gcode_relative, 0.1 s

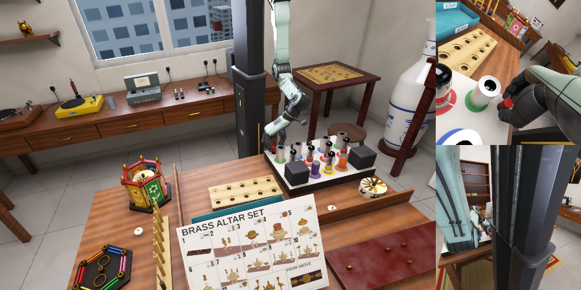R -174 -402 95, 1 0 -100, -96 28 -1, 25, tips 21 33 148, 30 77 151, 8 77 150, -14 52 67. Base. Camera -710 -1263 818, 22 80 -56, 94 -33 -10

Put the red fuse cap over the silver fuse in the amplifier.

G91 G1 X0.0 Y0.0 Z0.0 A0.0 B0.1 C8.2 S25.3
M100 (ring) 0.0 -1.0 2.5
